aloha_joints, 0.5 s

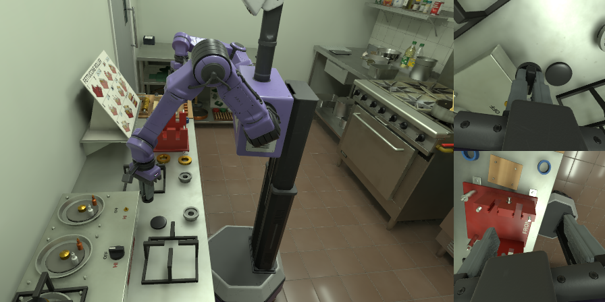R joints 154 84 42 124 60 125 -125, 386 -350 247, 0 0 -100, -87 -50 0, 94. L joints 148 17 1 118 -19 -37 -97, 436 287 91, -1 0 -100, -84 54 0, 12. Torso joints 796. Base. Camera 244 1020 771, -8 -83 -55, -100 3 9
[2.579, 0.298, 0.013, 2.064, -0.330, -0.650, -1.692, 0.12, 2.695, 1.470, 0.739, 2.164, 1.048, 2.182, -2.186, 1.00, 0.796, 0.000, 0.000, 0.000]

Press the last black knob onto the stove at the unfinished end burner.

[2.576, 0.438, 0.053, 1.942, -0.416, -0.827, -2.035, 0.00, 2.697, 1.467, 0.740, 2.163, 1.049, 2.185, -2.187, 1.00, 0.795, 0.000, 0.000, 0.000]
